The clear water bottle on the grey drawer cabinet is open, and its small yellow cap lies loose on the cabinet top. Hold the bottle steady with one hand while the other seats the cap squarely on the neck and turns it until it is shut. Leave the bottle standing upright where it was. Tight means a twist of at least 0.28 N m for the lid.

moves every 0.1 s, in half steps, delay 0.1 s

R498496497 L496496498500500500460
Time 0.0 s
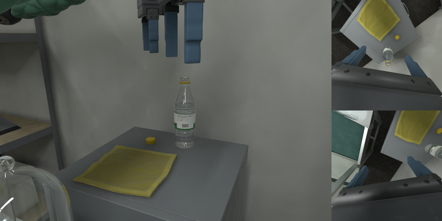C517 R504510345500600500480500598110e407501278 L489510411500600500481500598110e371473454

R497502507 L496512505500506500460
R496510519501500497500 L495534513500514500460
R495518535 L492560524500518500460
R493524546502500496500 L491578533500520500479
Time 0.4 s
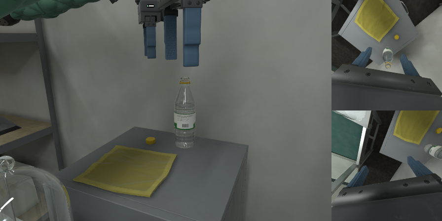C517 R504512349501600500481500598110e406501280 L489517414500600500489500599062e369475455

R491528550 L492588537500520500500
R492528549499500496500 L492588537502520499500
R492526549499500496500 L492590534502520499500
R491526547502500496500 L491590533500518500500
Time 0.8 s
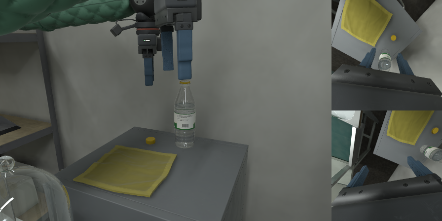C517 R503519361504600500481501598110e404501286 L487537422500600500504500600059e364480456

R491528550502500496500 L491592530500520500500e502520482
R492528552 L492592527501520497500e505518479
R493524546502502496500 L491586523501520497500e509518477
R494518538502502496500 L492578517500520500500
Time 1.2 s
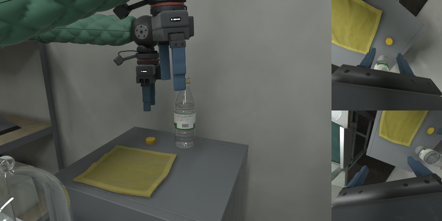C517 R502525372506600501481500598110e402500293 L486558429500600500519500598059e362484454

R496512522501500497500 L497558509500520500500
L498542501502520499500
L499524498502514499500
L498508497
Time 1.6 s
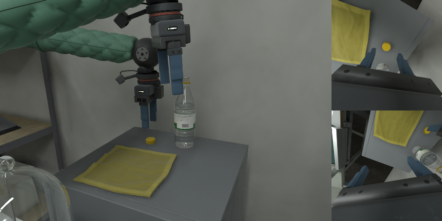C517 R501527375507600501481500598110e401500295 L486569430500600500532500595059e362486452

hold
L498496497500500500500
L499496498
hold
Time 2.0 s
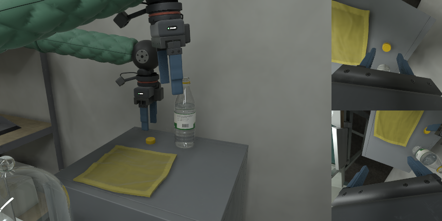C517 R501527375507600501481500598110e401500295 L486569430500600500532500595059e363487452

hold
R497494495 L498492497
hold
hold
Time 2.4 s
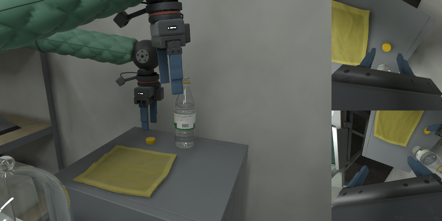C517 R501527375507600501481500598110e401500295 L486569430500600500532500595059e362486452

hold
L498520497500500500483
L498542497
R498496497 L498550497
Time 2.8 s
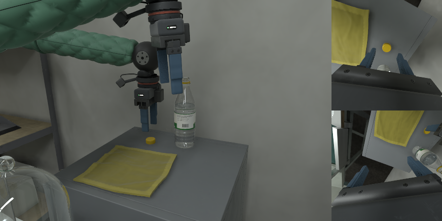C517 R501527375507600501481500598110e401500295 L485573430500600500532500595059e363488450

L499540498
L498530497
L499518498
L499504498
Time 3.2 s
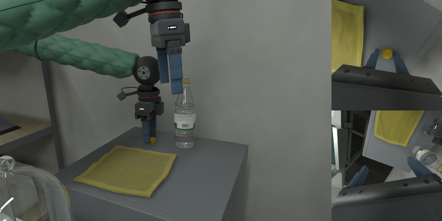C517 R501527375507600501481500598110e401500295 L486581430500600500532500595042e364491447

hold
R499496498 L497496499500500500460
L499496498500500500460
L499496498502500499460
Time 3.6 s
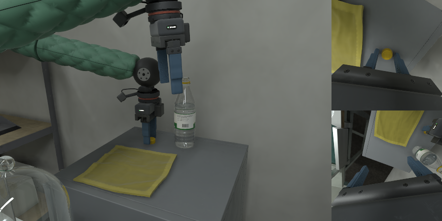C517 R501527375507600501481500598110e401500295 L486581430500600500532500595034e364491446

L499496498502500499466
hold
hold
hold
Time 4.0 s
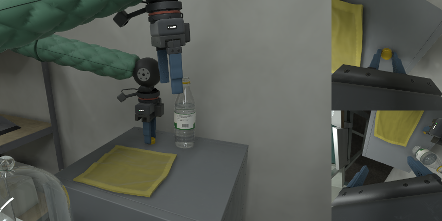C517 R501527375507600501481500598110e401500295 L486581430500600500532500595030e364491446

hold
hold
L499472498500492500500
L499444498500482500500
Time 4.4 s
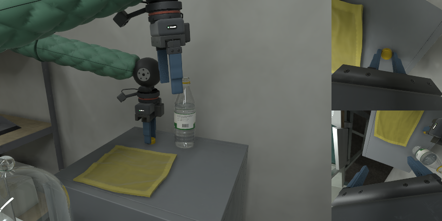C517 R501527375507600501481500598110e401500295 L486580430500600500530500595030e363490447

L499412498500476500500
L501394497500476500500e511470517
L504386495500478500500e517466515
L509380496500478500500e523466509
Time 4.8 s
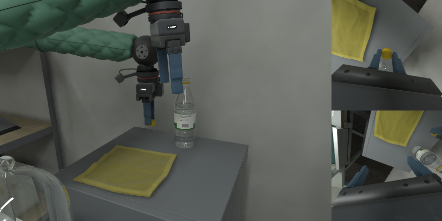C517 R501527375507600501481500598110e401500295 L486559430501600501513499599030e362485454

L512384492498478501500e529468500
L517386493498476501500
L525390490500476500500
R497496499501500497480 L535392488500478500500
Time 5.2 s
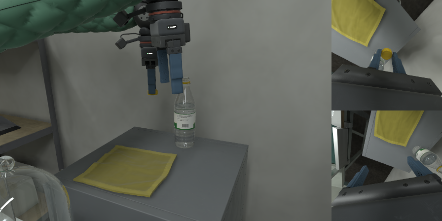C517 R501527375507600501481500598110e401500295 L490536429500600500496500600030e365478456

R500496514503500486500 L551398482500478500500
R501498533504502478500 L564412480501476502500
R492500552505502472500 L570438479501476502500
R482502563504502471500 L566464479502478499500
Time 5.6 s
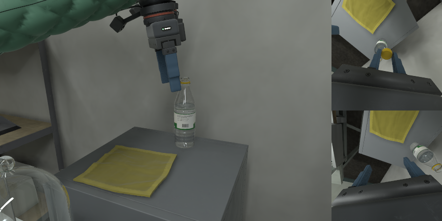C517 R501527381520598503482501598090e398503296 L503518425499600500479500598030e378470448

R477508569504502471500 L552484484501478497500
R477510566505502472500 L534492489502478499500
R481512564507502471500 L515494494
R481516568506502469500 L505496494500496500500
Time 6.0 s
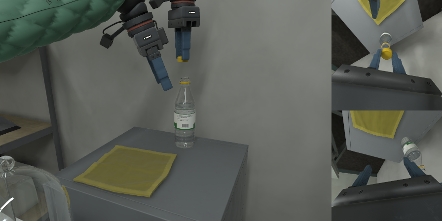C517 R497530396541591506484501599090e392507300 L512516423499600500465500594030e386467441

R485520563504502471500 Le516490482
R490522560505502472500
R492526559507502471500
R493526558506502469500e494486531
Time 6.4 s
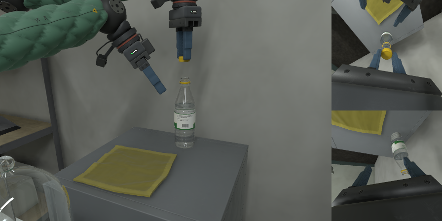C517 R495535410559580507486501599090e387508305 L512516423499600500465500594030e386467441

R501520550506502469500e500482529 L498496497
R510508539505502472500
R515496529505500472500
R516486520505500472500 L498494497
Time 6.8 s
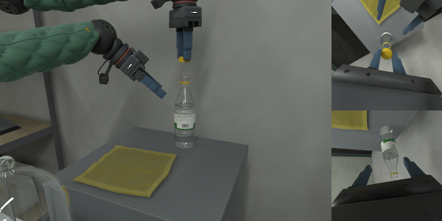C517 R497538420575566509488501599090e386507308 L512517423499600500465500594030e386467441

R511488509
R501492502501500494500
hold
hold
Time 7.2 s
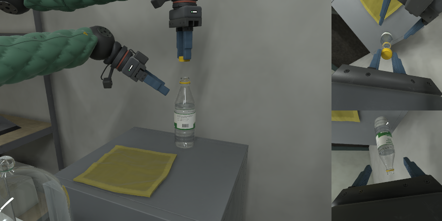C517 R498537422580560510488500599090e386507309 L512516423499600500465500594030e386466441

hold
hold
hold
hold
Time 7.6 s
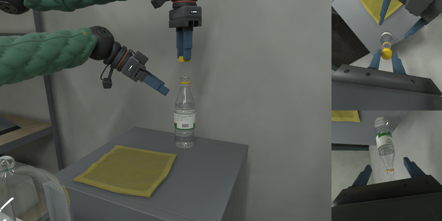C517 R498537422580560510488500599090e386507309 L512516423499600500465500594030e386466441

hold
R499496498e518478509 L498496497502500499504
Re536468500
Re550460492 L498496497
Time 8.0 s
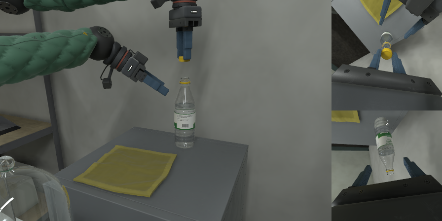C517 R498537422580560510488500599090e389506307 L512516423500600501465499594030e386467441

Re552458491
Re550456495
Re547452497
Re544450501
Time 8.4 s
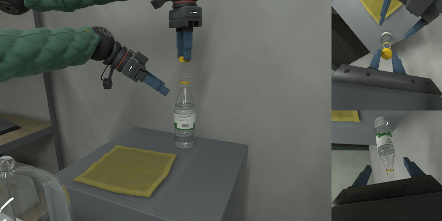C517 R499537422580559509488500599090e399499301 L512516423500600501465499594030e386467441

R503500498502500499493e533458509 L496496498500488500500
R513508498502500496500e515470521 L496496498500466500500
R520518501501500494500 L498496497500442500500
R529526504500500493493 L498496497499422498500
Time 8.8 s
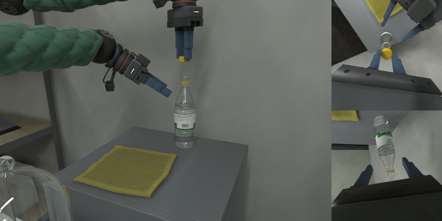C517 R502540422581557510488500599083e404494301 L512516423500600500444500583030e386468440

R534532504500500493500 L498496497500412500500
R538536503502500492500 L498496497500408500500e517506469
R536536502503500493500 L498496494500408500500
R536536500502500492500 L498496497500406500500
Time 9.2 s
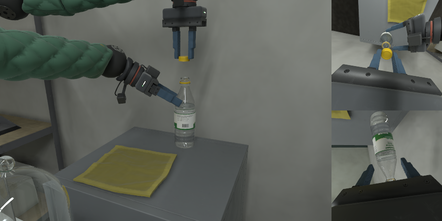C517 R510549423584553510489500599076e402490309 L512516423500600500405500530030e386472437

R529526500502500492500 L498496497502408499500
R519516496500500493500 L496496498502410499500
R511508495501500494500 L497496495500416500500e517504469
R504502495503500493500 L498496497500432500500
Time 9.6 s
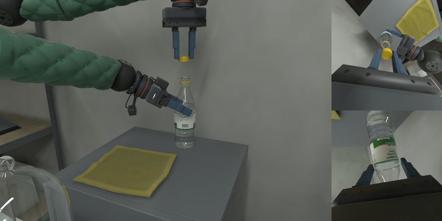C517 R516554424587548510489500599076e400487317 L512516423500600500406500465030e386476433

R501498494501500494500 L499494498502454499500
L498496497500478500500
hold
R494492495 L498496497500500500500
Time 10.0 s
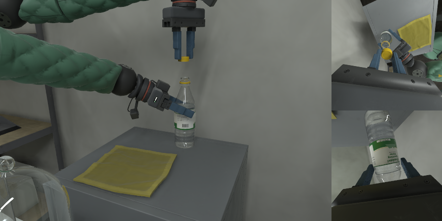C517 R517555424588546510489500599076e399486319 L512516423500600500416500446030e386477432

R494492495502500499493 L498496497
hold
hold
R495492493500500500493
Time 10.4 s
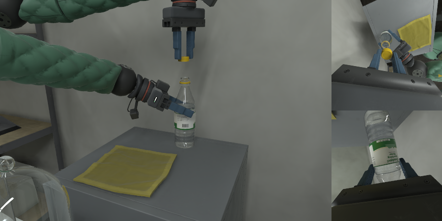C517 R516555424589545510489500599069e399486319 L512516423500600500416500446030e386477432

hold
R495494493500500500493
hold
hold
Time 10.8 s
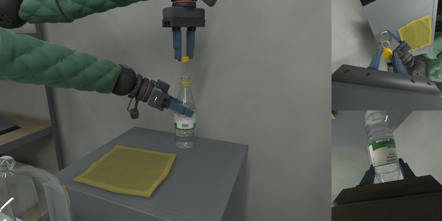C517 R516555424588546510489500599062e399486319 L512516423500600500416500446030e386477432

hold
R495494493500500500493
R495494493500500500504
hold
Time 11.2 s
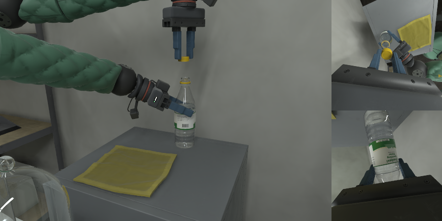C517 R516555424588546510489500599062e399486319 L512516423500600500416500446030e386477432

hold
hold
hold
L500508500500500500490
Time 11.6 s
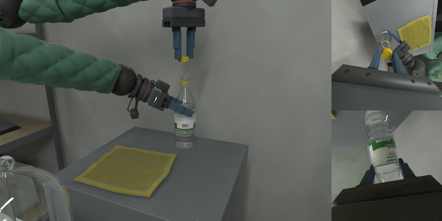C517 R516555424588546510489500599062e399486319 L512516423500600500416500446030e386477432

L501524502
L503542501
L502550499
L499542498
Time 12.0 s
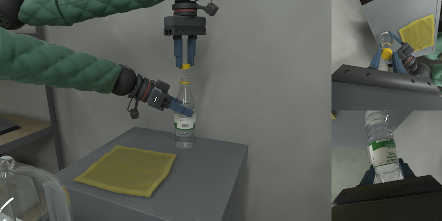C517 R516555424588546510489500599062e399486319 L513525423500600500416499446030e386479430

L497526499
L497512499
L498508497
L498512497
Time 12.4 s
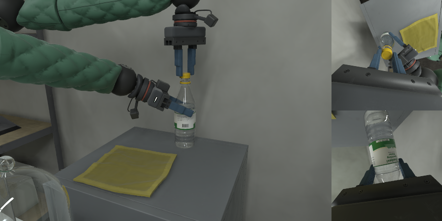C517 R516555424589545510489499599062e399486319 L513528423500600500416500446030e386480429

L497514499
L497516499
L497518499
R494494495
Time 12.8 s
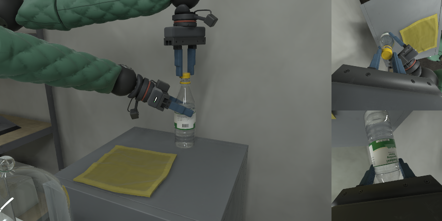C517 R517555424588545510489500599062e399485320 L513528424500600499416500446030e386480429

hold
hold
L496510498
L496502498
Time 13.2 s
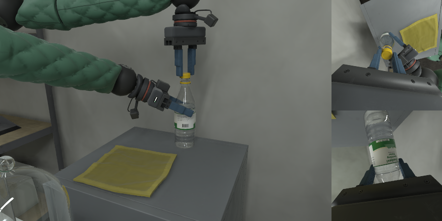C517 R517555424588545510489500599062e398485320 L513528424500600499416500446030e386480429

L498496497
L498494494
hold
R495494493 L497498495
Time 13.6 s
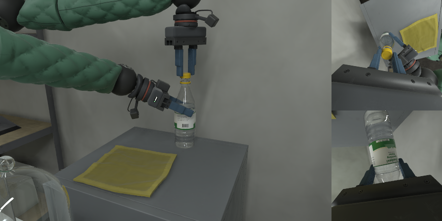C517 R516555424589545510489500599062e399486319 L513528423500600500416500446030e386480429

L498502497
L499504498
L499504498
L498502497e518484488
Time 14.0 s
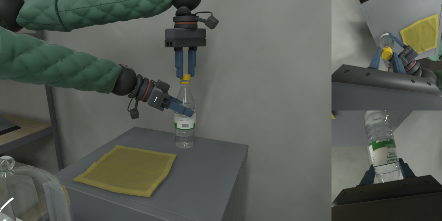C517 R517555424588546510489500599062e399486319 L513530423500600500416500446030e386480428

L498500497
hold
hold
L496500498500530500500
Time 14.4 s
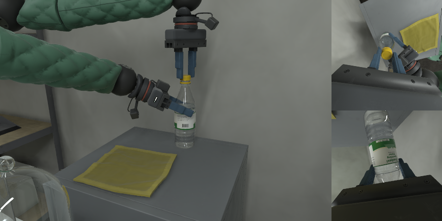C517 R517555424588546510489500599062e399486319 L513530423500600500416500446030e386479429

L496500498500564500500
L496500498499590498500
L496500498499604498500
L496500498500610500500e517470500
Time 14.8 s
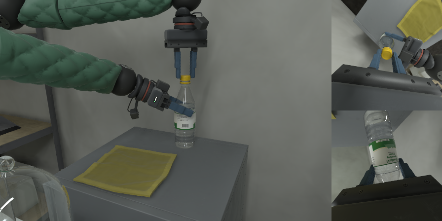C517 R516555424589545510489500599062e399486320 L513530423500600500400500504030e386477432

R495494493 L497500499500610500500
L497500499500614500500
L496500498500612500500
L496500498500612500500e518472498
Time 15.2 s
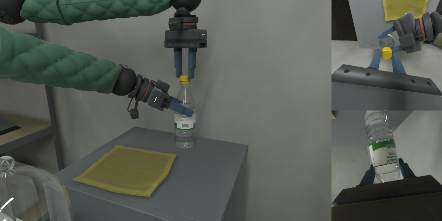C517 R516555424589545510489500599062e399486320 L513530423500600500434500575030e386473435

L497500499500614500500
L497500499499612498500
L499500498500610500500
L499500498500612500500
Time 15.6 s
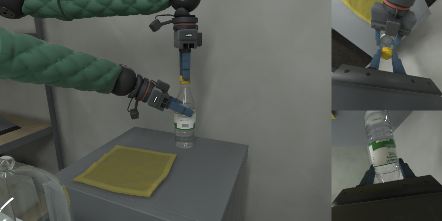C517 R516555424589545510489500599062e399485320 L513530423500600500512500599030e386469439

L499500498500612500500e519476489
L497500499500612500500
L499500498500610500500
L499500498500612500500
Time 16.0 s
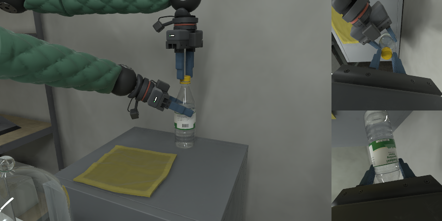C517 R516555424589545510489500599062e399485320 L513530424500600500581500559030e387465441

L499500498500612500500
L499500498500614500500e519482482
L499500498502610499500
L499500498500602500500
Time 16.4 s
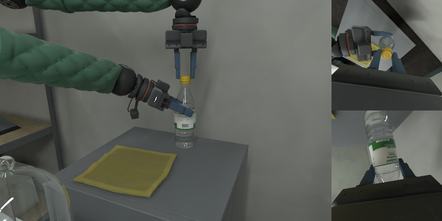C517 R516555424589545510489500599062e399485320 L513530424500600500598500481030e387462442

L498500497500592500500
L498500497502574499500
L498500497500562500500
L499500498500548500500e520490476
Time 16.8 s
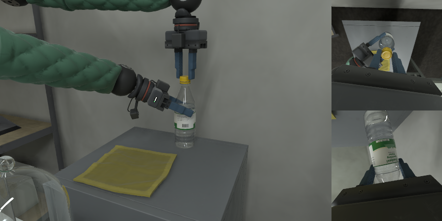C517 R516555424589545510489500599062e399486320 L513530424500600500571500430030e388460443

L499500498500536500500
L499500498500528500500
L498500497502520499500
L498500497502516499500
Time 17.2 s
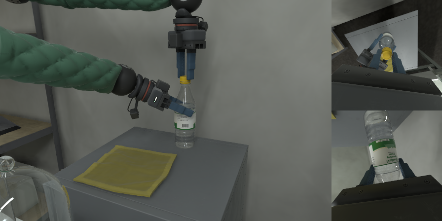C517 R517555424588546510489500599062e399486320 L513530424500600500554500416030e388459443

L496500498500512500500
L497500499500508500500
hold
R494494495500494500500
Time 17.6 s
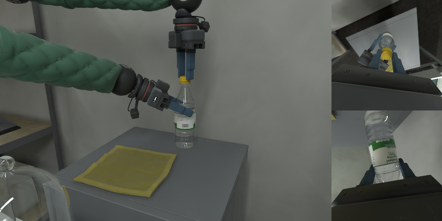C517 R517555424589545508491500600062e398485321 L513530424500600500551500414030e388459443

hold
hold
R494492495500494500540 L498500497500504500540
R494492495500494500540 L498498497500504500540
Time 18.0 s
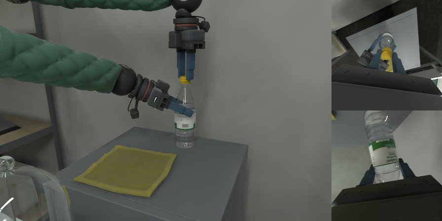C517 R517555424589545509490500600068e398485320 L513530424500600500551500414030e388459443

R492490496500496500537 L498496497500504500540
R492490496 L498494497500502500535
L496492498
R491488494 L496488498
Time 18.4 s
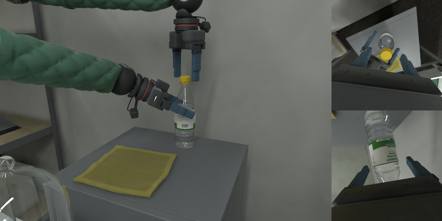C517 R516554424589546510489500599105e399486318 L514530424499600500549500413080e388459443

R477474494 L496472498
R463458492 L498454497
R444438492e511518459 L498430497
R431422491e513518455 L499416496
